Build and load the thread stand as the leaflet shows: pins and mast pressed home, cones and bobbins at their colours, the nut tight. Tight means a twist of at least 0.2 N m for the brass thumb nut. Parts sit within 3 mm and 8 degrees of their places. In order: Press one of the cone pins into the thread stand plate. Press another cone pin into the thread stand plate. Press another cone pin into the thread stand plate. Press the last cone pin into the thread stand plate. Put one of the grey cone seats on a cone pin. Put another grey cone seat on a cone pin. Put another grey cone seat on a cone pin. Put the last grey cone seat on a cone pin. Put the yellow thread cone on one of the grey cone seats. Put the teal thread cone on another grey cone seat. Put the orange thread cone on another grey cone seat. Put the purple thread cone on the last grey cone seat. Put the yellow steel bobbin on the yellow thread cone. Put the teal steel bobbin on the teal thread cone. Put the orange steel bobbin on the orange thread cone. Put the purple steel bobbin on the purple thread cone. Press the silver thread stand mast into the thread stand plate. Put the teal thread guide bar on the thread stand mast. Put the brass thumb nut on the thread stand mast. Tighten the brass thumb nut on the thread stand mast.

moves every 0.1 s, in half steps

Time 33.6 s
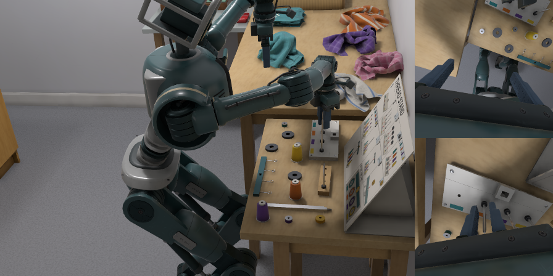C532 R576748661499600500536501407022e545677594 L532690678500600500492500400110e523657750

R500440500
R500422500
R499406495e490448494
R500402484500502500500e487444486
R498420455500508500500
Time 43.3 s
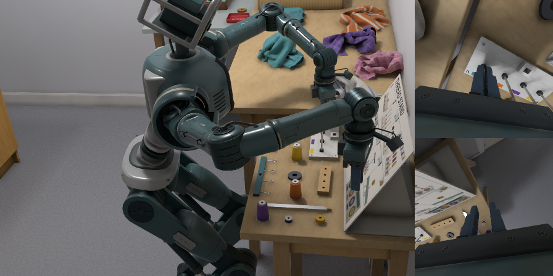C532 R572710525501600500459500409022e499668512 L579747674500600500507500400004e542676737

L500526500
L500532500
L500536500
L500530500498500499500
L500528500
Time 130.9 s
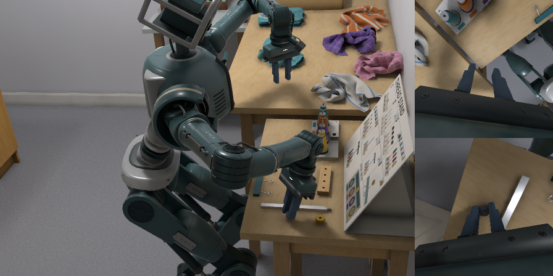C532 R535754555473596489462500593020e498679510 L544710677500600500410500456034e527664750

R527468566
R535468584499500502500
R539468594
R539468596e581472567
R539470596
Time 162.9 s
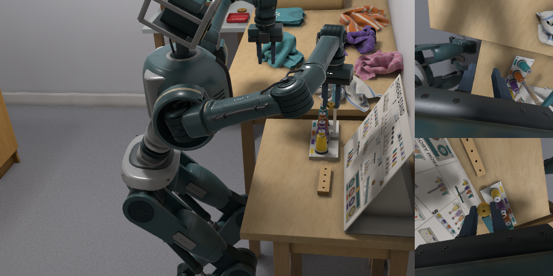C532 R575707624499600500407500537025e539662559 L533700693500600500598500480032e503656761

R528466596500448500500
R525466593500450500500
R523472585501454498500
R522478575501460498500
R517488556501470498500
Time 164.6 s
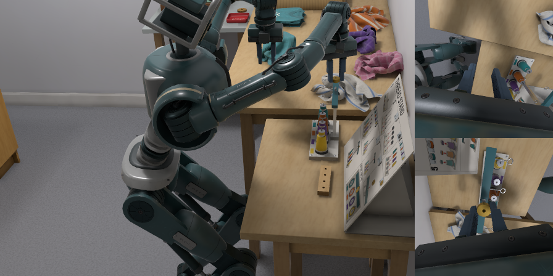C532 R583703652499600500401499485025e542663591 L533700693500600500598500480032e503657761

R500520500
R500516500
R500512500
R500510500
R500508500
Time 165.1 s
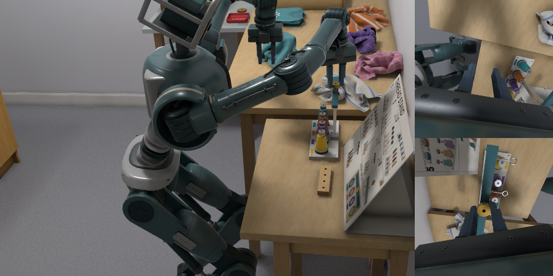C532 R583707652500600500401500485025e542665589 L533700693500600500598500480032e503657761

R500508500
R500508500
R500506500
hold
hold
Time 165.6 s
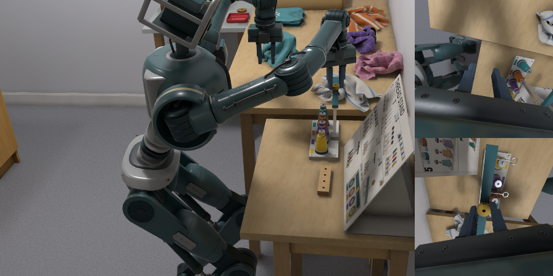C532 R583708652500600500401500485025e543665589 L533700693500600500598500480032e503657761

R500504500500548500500
R500504500500596500500
R500504500501616498500
R500504500501618498500
R500504500501618498500e496486500
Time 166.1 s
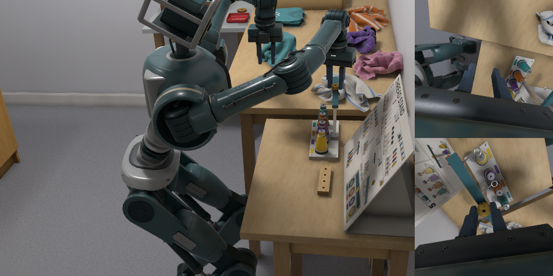C532 R583708652500600500418500557025e542664589 L533700693500600500598500480032e503657761

R500504500501618498500
R500504500501618498500
R500504500501620498500
R500504500500620500500
R501504498500618500500
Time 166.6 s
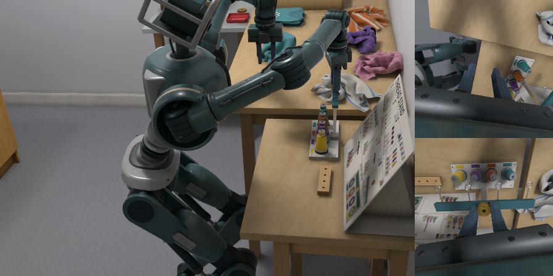C532 R583708652500600500512500599025e541661589 L533700693500600500598500480032e503657761

R501504498501618498500
R501504498501620498500
R501504498501620498500
R501504498500620500500
R501504498501618498500
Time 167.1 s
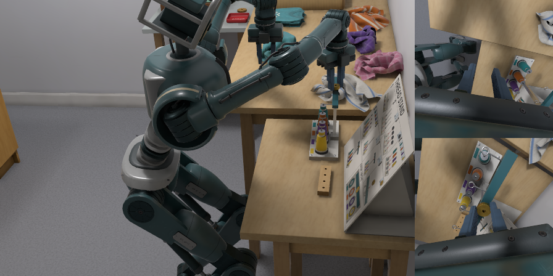C532 R583708652500600500589500546025e540657590 L533700693500600500598500480032e503657761

R501504498501610498500
R499504497500572500500
hold
R499504497500506500500
hold
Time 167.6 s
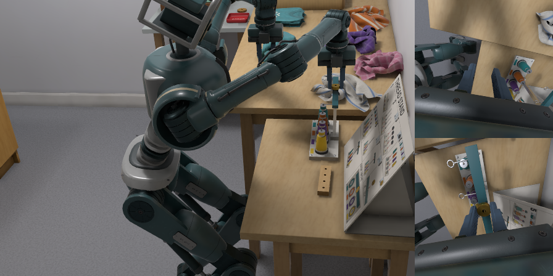C532 R583708652500600500599500484025e539656590 L533700693500600500598500480032e503657761

hold
R499502497498452499510
R499502497498404499508
R500502500500384500500
R502500501499382502500
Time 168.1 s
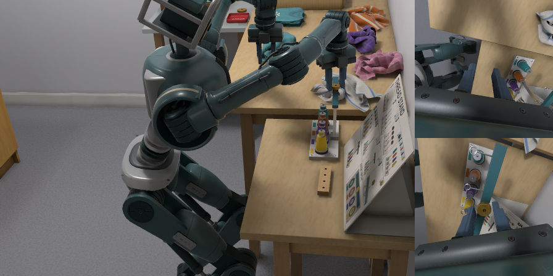C532 R583709652500600500592500538033e540658589 L533700693500600500598500480032e503657761

R500500500497382501500
R500500500500382500500
R500498500500382500500
R500500500499382502500
R499500502497382501500
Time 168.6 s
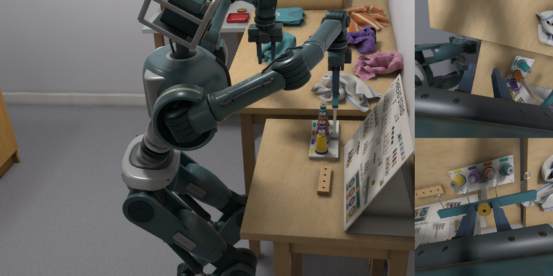C532 R583709652500600500509500600033e541661589 L533700693500600500598500480032e503657761

R500500500500382500500e503502499
R500500500500382500500
R500500500500382500500
R500500500497382501500
R502500501497382501500
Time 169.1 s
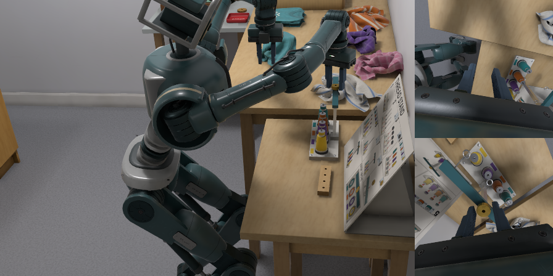C532 R583709652500600500416500555033e542663589 L533700693500600500598500480032e503657761

R502500501499382502500
R500500500499382502500
R500500500500382500500
R500500500500382500500
R500500500497382501500
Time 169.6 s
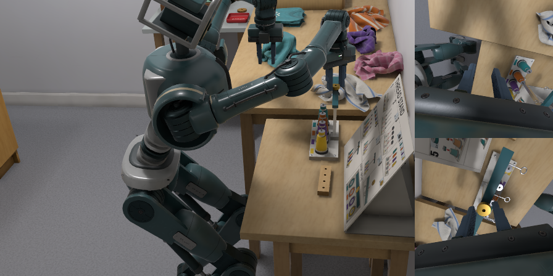C532 R583709652500600500408500461033e543666589 L533700693500600500598500480032e503657761

R500500500497382501500
R499500502499382502500
R500500500499398502484
R500500500500478500500
R500502500500566500500
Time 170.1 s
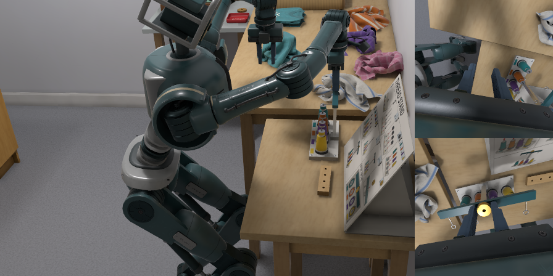C532 R583709652500600500474500403026e543667589 L533700693500600500598500480032e503657761

R500500500501610498500
R500500500501620498500
R500502500503620499500
R500502500503620499500
R500502500501618498500
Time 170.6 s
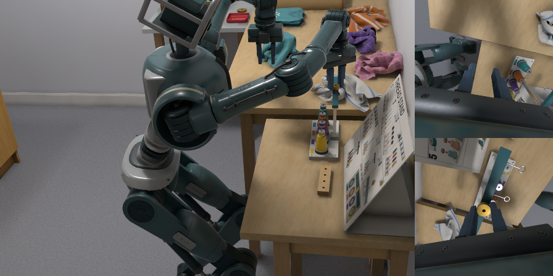C532 R583709652500600500403500475025e543666589 L533700693500600500598500480032e503656761

R500502500501618498500
R500502500501620498500
R500502500501620498500e495484497
R500502500501620498500
R500502500499620497500
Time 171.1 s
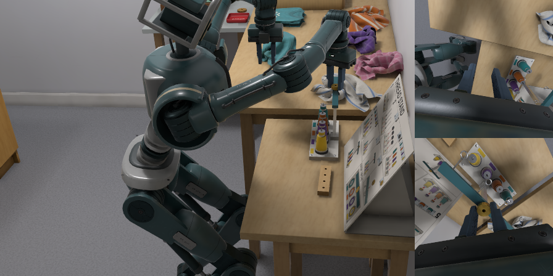C532 R583709652499600500426499567025e542663589 L533700693500600500598500480032e503656761

R500502500499618497500
R500502500501618498500
R501502498501620498500
R500502500500620500500
R500502500500620500500
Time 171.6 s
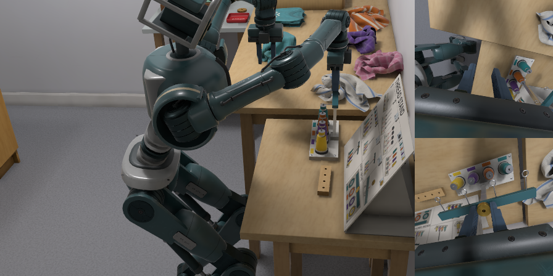C532 R583709652500600500536500593025e541660589 L533700693500600500598500480032e503656761

R500502500501620498500
R501502498501620498500
R501502498501618498500
R501502498501618498500
R501502498501612498500
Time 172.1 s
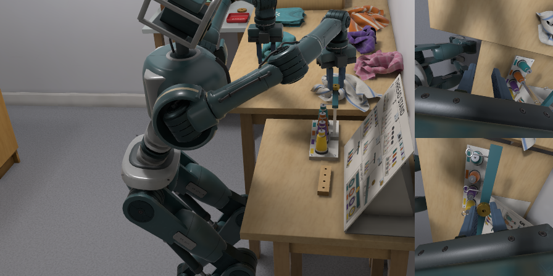C532 R583709652500600500598500522025e539657590 L533700693500600500598500480032e503656761

R501502498500572500500
hold
R499502497498504499500
hold
hold
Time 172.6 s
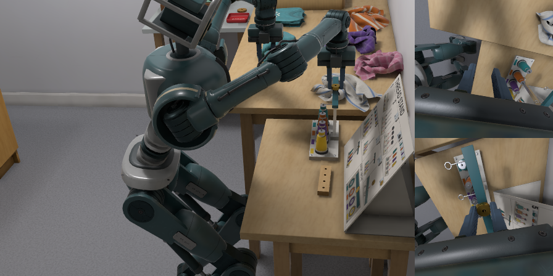C532 R583709652500600500598500479025e539655590 L533700693500600500598500480032e503656761

R501502498500450500510
R501502498498402499508
R500500500498382499500
R499498502497382501500
R500500500499384502500
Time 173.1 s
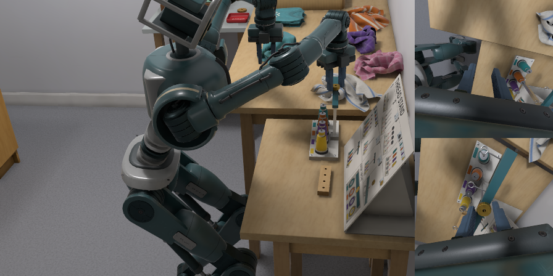C532 R583709652500600500584500554033e540658590 L533700693500600500598500480032e503656761

R500500500500382500500
R500500500500382500500
R500500500499382502500
R502500501499382502500
R500500500498382499500
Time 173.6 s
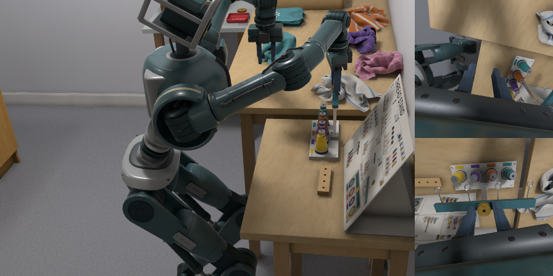C532 R583709652500600500492500600033e542662589 L533700693500600500598500480032e503656761

R500500500500382500500
R500500500500382500500
R500500500499384502500
R500500500497384501500
R500500500498382499500
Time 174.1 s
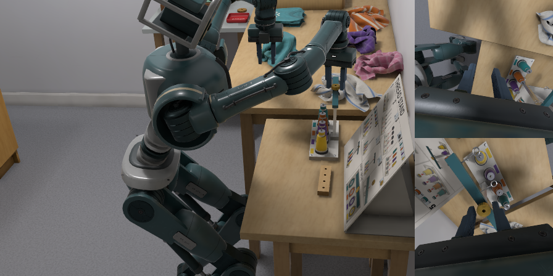C532 R583709652500600500409500540033e543665589 L533700693500600500598500480032e503656761

R500500500500382500500
R500500500499382502500
R500500500499382502500
R499500502499382502500
R500500500497382501500
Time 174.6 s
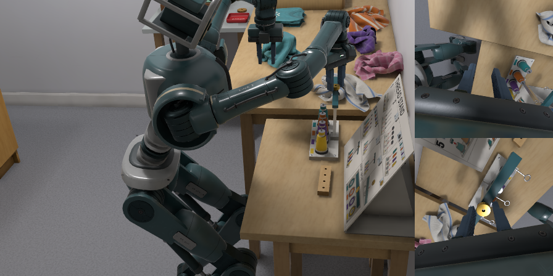C532 R583709652500600500415500447033e543667589 L533700693500600500598500480032e503656761

R502500501498382499500
R500500500500398500484
R500500500500478500500
R500500500500566500500e497490501
R500500500500610500500
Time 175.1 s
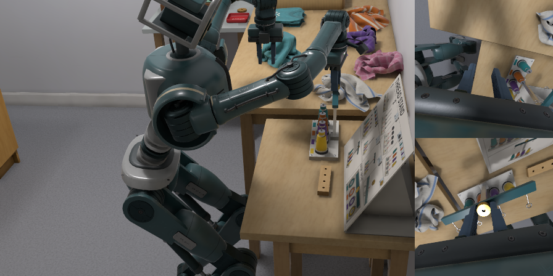C532 R583709652500600500462500408025e543667589 L533700693500600500598500480032e503656761

R500500500501618498500
R500500500501618498500
R500500500503618499500
R500500500503618499500
R500500500501618498500
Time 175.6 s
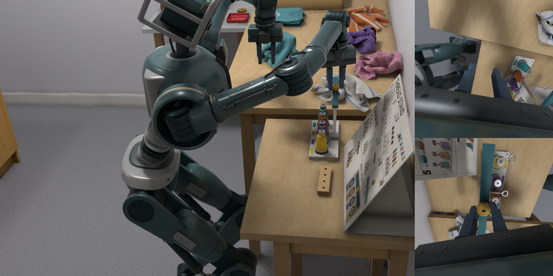C532 R583709652500600500401500490025e543665589 L533700693500600500598500480032e503656761

R500500500501618498500
R500500500501618498500
R500500500501618498500
R500500500501618498500
R500502500501618498500
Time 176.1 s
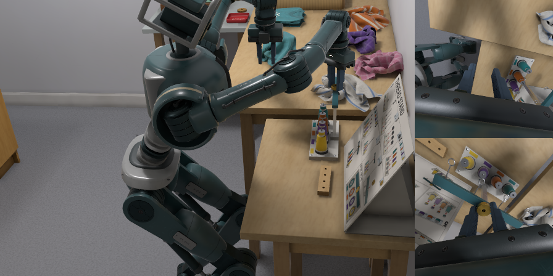C532 R583709652499600500454499589025e542663589 L533700693500600500598500480032e503656761

R500502500501618498500
R500502500501618498500
R500502500500618500500e492482502
R500502500500618500500
R500502500501618498500
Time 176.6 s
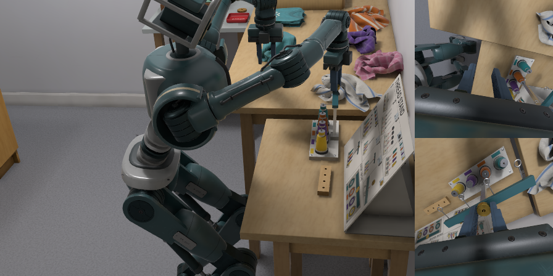C532 R583709652500600500557500582025e541659590 L533700693500600500598500480032e503656761

R500502500501618498500
R500502500501616498500
R500502500501616498500
R500502500501610498500
R500502500501570498500
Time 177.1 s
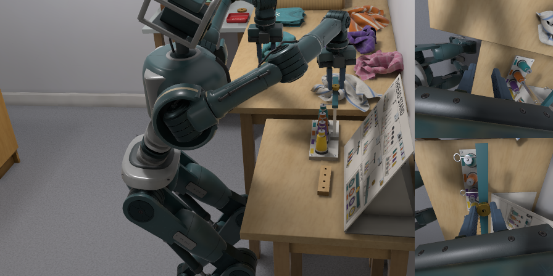C532 R583709652500600500600500491025e539656590 L533700693500600500598500480032e503656761

R501502498500526500500
hold
hold
R500502500500452500510
R500502500498404499508
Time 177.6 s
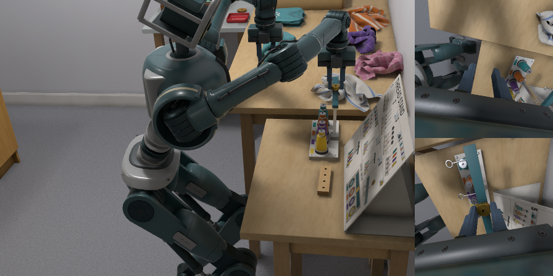C532 R583709652500600500600500492026e539656590 L533700693500600500598500480032e503656761

R500502500498382499500
R500498500500382500500
R500498500499382502500
R500500500499382502500
R502500501500382500500
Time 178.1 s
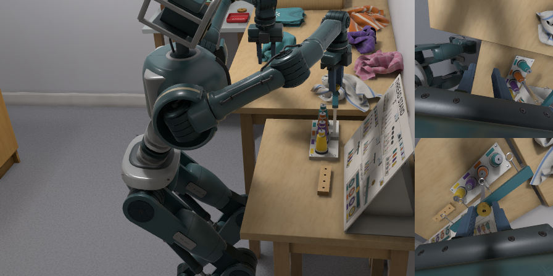C532 R583709652500600500554500584033e541660589 L533700693500600500598500480032e503656761

R501500498500382500500
R500500500498382499500
R500500500497382501500
R500500500499382502500
R500500500499382502500
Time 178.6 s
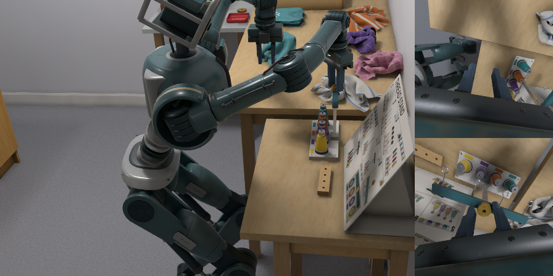C532 R583709652500600500451500587033e542663589 L533700693500600500598500480032e503656761

R500500500500382500500
R499500502500382500500
R500500500499384502500
R500500500497384501500
R500500500498382499500
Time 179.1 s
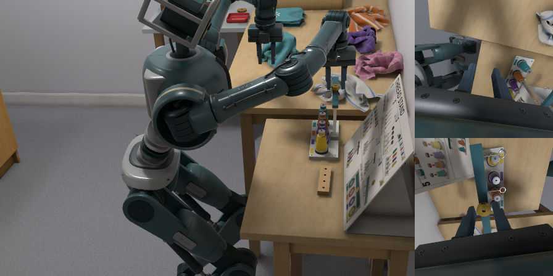C532 R583709652500600500400500498033e543666589 L533700693500600500598500480032e503656761

R500500500500382500500
R500500500499382502500
R502500501497382501500
R502500501497382501500
R500500500499398502484
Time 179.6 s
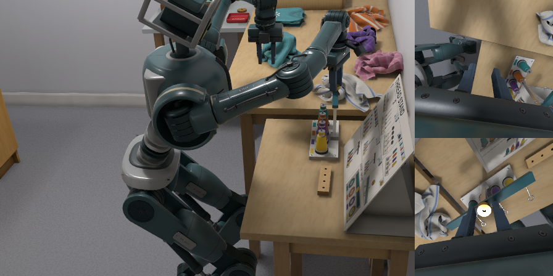C532 R583709652500600500446500416033e543668589 L533700693500600500598500480032e503656761

R500500500500478500500
R500500500500566500500
R500500500501610498500
R500500500501618498500
R500500500503618499500
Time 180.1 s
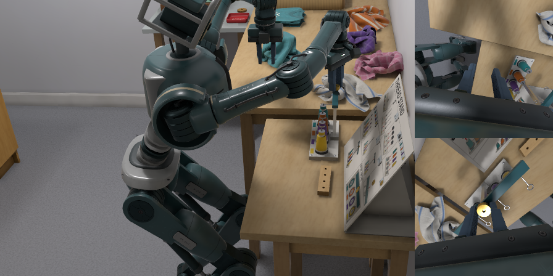C532 R583709652500600500427500432025e543667589 L533700693500600500598500480032e503656761

R500500500503618499500e497486498
R500500500501618498500
R500500500501618498500
R500500500502618497500
R502500501502618497500
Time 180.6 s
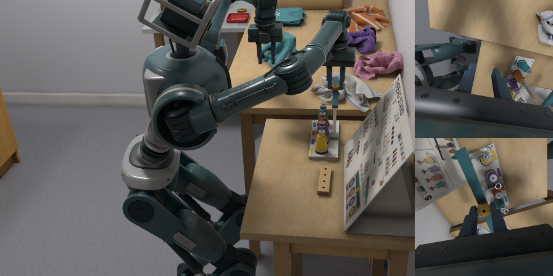C532 R583709652499600500410499543025e542664589 L533700693500600500598500480032e503656761

R502500501501618498500
R500500500499618497500
R500500500499618497500
R501500498501618498500
R501500498501618498500
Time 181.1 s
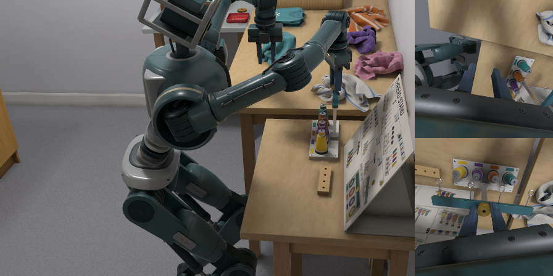C532 R583709652500600500485500599025e542662589 L533700693500600500598500480032e503656761

R501500498501618498500
R501500498500618500500
R501502498500618500500
R501502498501618498500
R501502498501618498500
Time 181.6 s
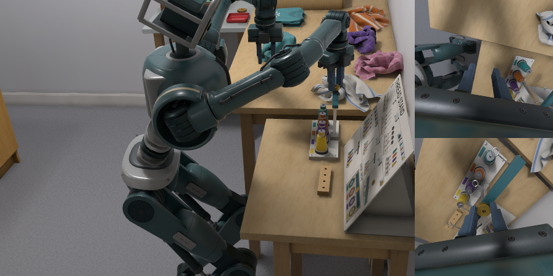C532 R583709652500600500580500560025e540659590 L533700693500600500598500480032e503656761

R501502498501618498500
R501502498501610498500
R501502498500570500500
R499502497498526499500
hold
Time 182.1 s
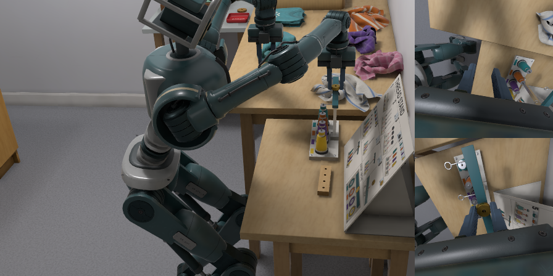C532 R583709652500600500598500479025e539656590 L533700693500600500598500480032e503656761

hold
R499500497500452500510
R499500497498402499508
R501500498498382499500
R499500502497382501500
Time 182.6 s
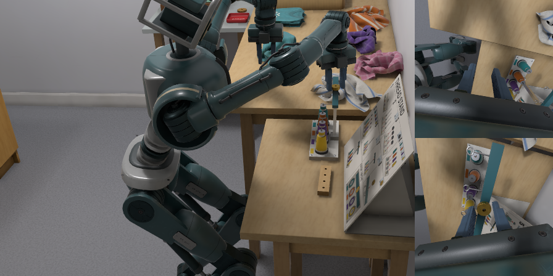C532 R583709652500600500594500534033e540658589 L533700693500600500598500480032e503656761

R499502502499382502500
R500500500499382502500
R500500500499382502500
R500500500500382500500
R500500500500382500500
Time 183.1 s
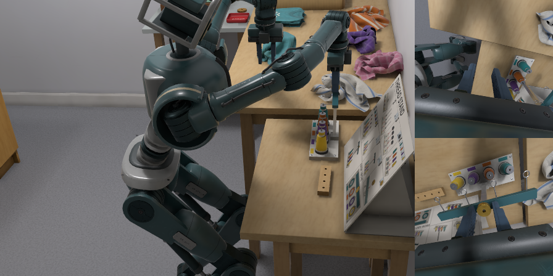C532 R583709652500600500525500597033e542662589 L533700693500600500598500480032e503656761

R500500500500382500500
R502500501498382499500
R500500500497382501500
R500500500499382502500
R500500500499384502500
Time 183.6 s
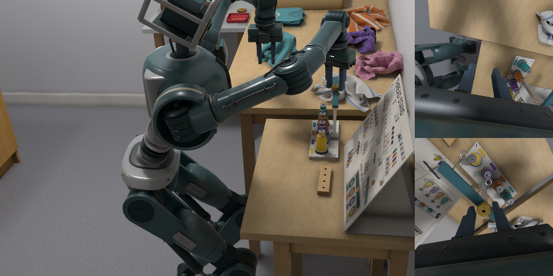C532 R583709652500600500426500567033e543665589 L533700693500600500598500480032e503656761

R500500500500384500500
R499500502500382500500e502500501
R500500500497382501500
R500500500497382501500
R500500500499382502500
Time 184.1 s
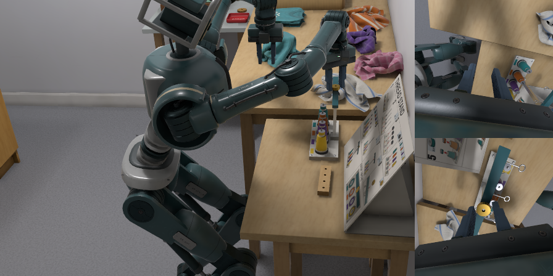C532 R583709652500600500410500456033e543666589 L533700693500600500598500480032e503656761

R500500500499382502500
R500500500500382500500
R500500500500398500484
R500500500500478500500
R500500500500566500500
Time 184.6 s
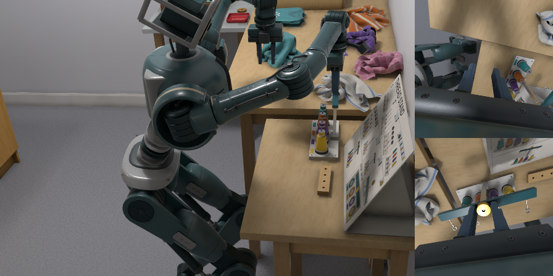C532 R583709652500600501469501405026e543668589 L533700693500600500598500480032e503656761

R500500500500610500500
R500500500500618500500
R500500500501618498500
R500500500501618498490
R500500500501618498500
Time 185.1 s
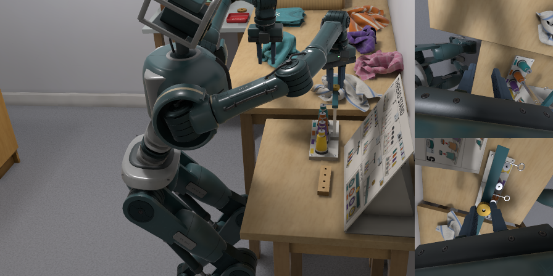C532 R583709652500600500405500469025e543666589 L533700693500600500598500480032e503656761

R500500500501618498500
R500500500502618497500
R500500500502616497500
R500502500501616498500
R500502500501618498500
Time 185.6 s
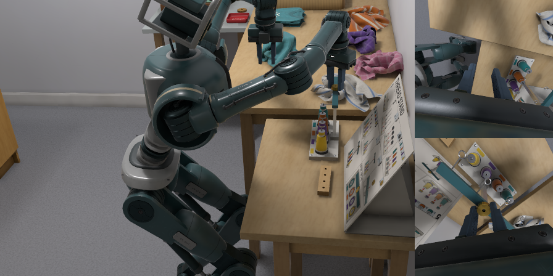C532 R583709652499600500435499576024e542664589 L533700693500600500598500480032e503656761

R498502499499618497500
R498502499501618498500
R498502499500618500500
R500502500500618500500e493482505
R500502500500618500500
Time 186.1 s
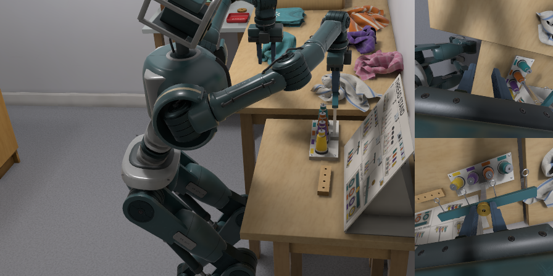C532 R583709652500600500537500593024e541661589 L533700693500600500598500480032e503656761

R500502500500618500500
R498502499500618500500
R498502499501618498500
R500502500501618498500
R500502500501610498500
